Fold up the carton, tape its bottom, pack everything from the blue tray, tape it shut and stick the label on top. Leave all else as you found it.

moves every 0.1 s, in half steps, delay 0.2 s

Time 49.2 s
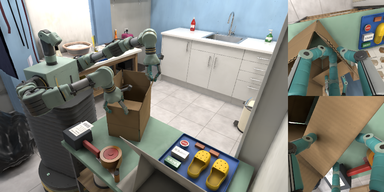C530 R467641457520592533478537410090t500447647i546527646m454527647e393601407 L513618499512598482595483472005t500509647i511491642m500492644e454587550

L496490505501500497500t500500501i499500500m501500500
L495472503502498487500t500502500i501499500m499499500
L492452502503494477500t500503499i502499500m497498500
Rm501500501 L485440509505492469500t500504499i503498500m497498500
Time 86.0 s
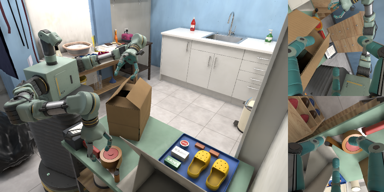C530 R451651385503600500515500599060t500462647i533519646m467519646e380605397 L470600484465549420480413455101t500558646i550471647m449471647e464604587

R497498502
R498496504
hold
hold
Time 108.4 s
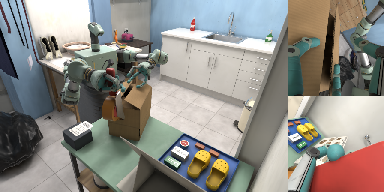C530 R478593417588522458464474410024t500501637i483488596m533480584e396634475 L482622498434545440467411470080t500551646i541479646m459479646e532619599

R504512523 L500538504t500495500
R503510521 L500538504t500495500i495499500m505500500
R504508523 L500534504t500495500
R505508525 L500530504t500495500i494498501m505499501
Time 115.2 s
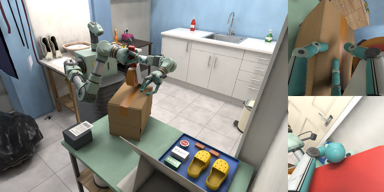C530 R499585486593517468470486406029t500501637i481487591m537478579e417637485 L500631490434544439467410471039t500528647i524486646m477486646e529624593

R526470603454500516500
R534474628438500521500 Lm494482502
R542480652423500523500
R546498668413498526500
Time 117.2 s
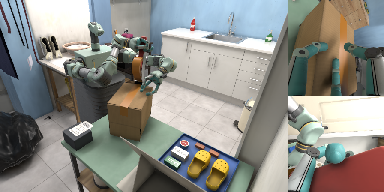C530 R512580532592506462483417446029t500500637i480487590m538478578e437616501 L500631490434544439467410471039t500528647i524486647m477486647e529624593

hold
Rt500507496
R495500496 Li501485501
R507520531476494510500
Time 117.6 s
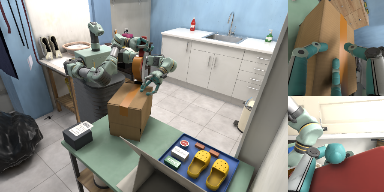C530 R513580533593506463484417447030t500501636i480486590m538477577e436616501 L500631490434544439467410471039t500528647i524486646m477486647e528624592

R521548578454492516500m442528443
R530578605440490520500t500507496 Lm490481502
R530598601437492519500t500505498
R519594570448494515500e523528526
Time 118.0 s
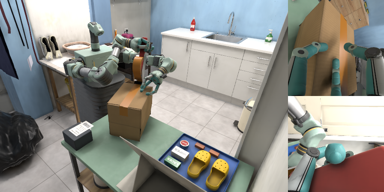C530 R515584540593506464489411456031t500502635i480487589m538477577e438615503 L500631490434544439467410471039t500528647i524486646m477486647e528624593

R508582544461496512500e512530512 Lm490480502
R501556521e501522497
Re496510493 Li502485502
hold
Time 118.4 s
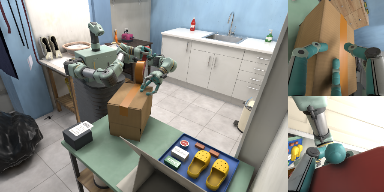C530 R518599552593503465495403478031t500502636i480486589m538477577e444621510 L500631490434544439467410471039t500528647i524486646m476486647e528624592

hold
R495498496
R495498496t500507496 Lm490480502
hold
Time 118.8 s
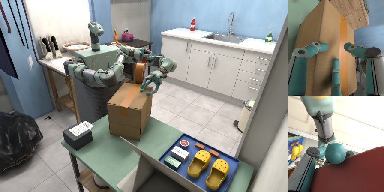C530 R518601553594503465495402479030t500501637i480486589m538477577e445624511 L500631490434544439467410471040t500528647i524486647m476486647e528624592

hold
R501462509505498501500e504476507
R501426518520498498500e514458527
R497390502531498493500t500506497e507442519
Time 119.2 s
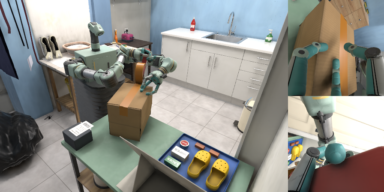C530 R518602553594503465495402479030t500501636i480487589m538477577e445624511 L500631490434544439467410471040t500528647i524486647m476486647e528624592

R487376470535498493500t500507496e491442496 Li503486502
R480372435537500492500e475444473
R474372418539500491500e467448464 L498518504
R473384407539500491500e461456458 L500492516
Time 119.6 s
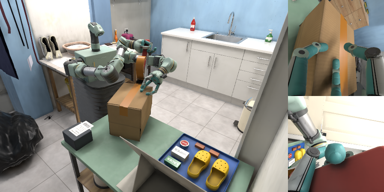C530 R518585552594505466491408462031t500502636i480487589m538477577e446617514 L500631490434544439467410471040t500528647i524486647m476486647e528624592

R469396397539500491500t500505498e455466452 L505460532
R466416383536500490500e450484444 L512434551i503487501
R462432374534500491500m441527443e447500438 L512422560i501491500m495487501
R458448367533500492500e443510436 L506436550i499507499m502506500
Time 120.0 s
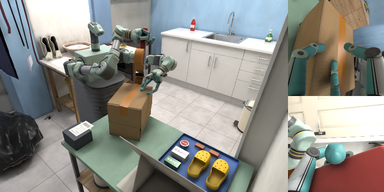C530 R514567536594508467486420442031t500503636i480487589m538477577e441609508 L501628492434545440467411470052t500528647i525476648m471475648e529623594

R455454362531500493500e443514439 Li498511498m508514498
R456460359531500493500e443514443 L496488509i498512498m508516498
R457460358531502493500e448512452 Li499507499m505511498
R458460360531502493500e452510459
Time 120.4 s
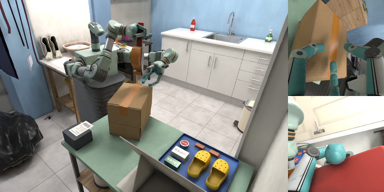C530 R508558514595509469483434427031t500503636i480487589m538477577e432608498 L502620500434545440467411470048t500528647i525481647m472477648e532617601

R458460362531502493500t500506496e454500465
R458460362531500493500t500506497e453496468 Li500501500m501501500
R460462370530500492500e460490475 Lm501501500
R470470406522500494500t500506497e469492483
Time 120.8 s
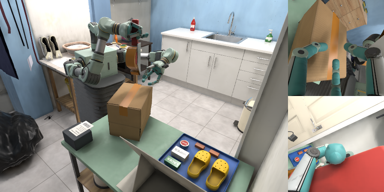C530 R502552490595510471480449417030t500502636i480487589m538478577e424609491 L503619499434545440467411469041t500528647i525485647m475485647e532617601

hold
hold
Rt500505498
Rt500505497
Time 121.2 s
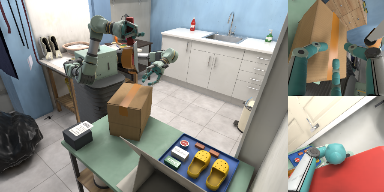C530 R498548475595510472478460411031t500502636i480487589m538478577e418607487 L502620499434545440467411469040t500528647i525486647m476486647e532617601

R498496504501502502500
hold
R497496502t500504499
R497496502501500502500
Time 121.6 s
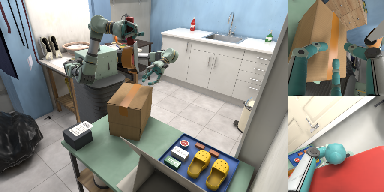C530 R498548475595510471477460411031t500503635i480487589m538478577e418607487 L502619499434545440467411470040t500528647i525486647m476486647e532617601

hold
hold
L497496502
Rt500503498
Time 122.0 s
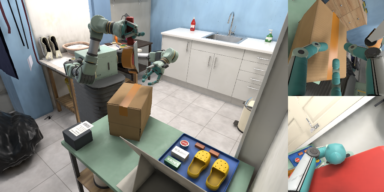C530 R498548475595510471477460411031t500502637i480487589m538478577e418607487 L502619499434545440467411470040t500528647i525486647m476486647e532617601

hold
R498496504501500502500
Rt500505497
hold
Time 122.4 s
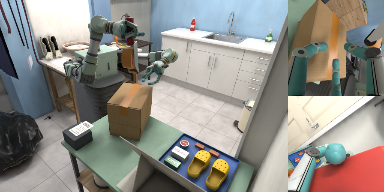C530 R498548475595510471477460411030t500501637i480487589m538477576e418607487 L502619499434545440467411469040t500528647i525486647m476486647e532617601

hold
B500497502
R495496503 B501490508
B502478516
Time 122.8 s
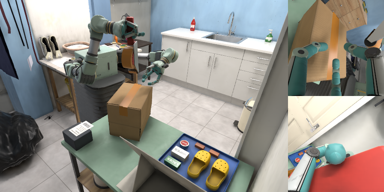C530 R498548475595510471477460411030t500501636i480487589m538477576e418607487 L502619499434545440467411470040t500528647i525486647m476486647e532617601

B503466525
L490498494 B505454533
Rt500505497 B506445540
B507438546
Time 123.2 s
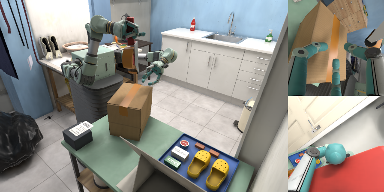C530 R499548473597510476482460410030t500502636i480487589m538477576e417607482 L502619498437545436468411468040t500528647i525486647m476486647e527617600

Rt500505497 B508434549
Rt500503499 B509431551
R499496503501500502500 B509431552
B508432551
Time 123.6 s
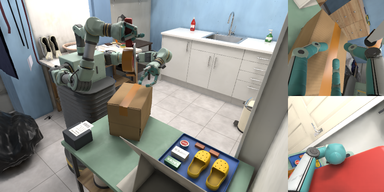C530 R499548466599510489494460408031t500503635i480487589m538477576e417607466 L498619491446545429473411464040t500528647i525486647m476486647e511617596

B507436548
B506442543
B506451537
Rt500504498 B505460529
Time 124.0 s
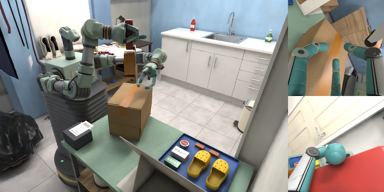C530 R500548460599510503507461408031t500502636i480487589m538477576e420607448 L497619484457545422478411460040t500528647i525486647m476486647e494617591

Rt500506497 B503471521
Rt500506497 B501484512
hold
hold
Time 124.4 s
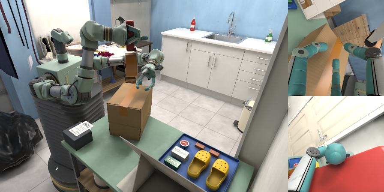C530 R502549456599510511514461409030t500501637i479487589m538477576e423607437 L496620480463545419481411459040t500528647i525486647m476486647e485617586

hold
Rt500505497
hold
hold
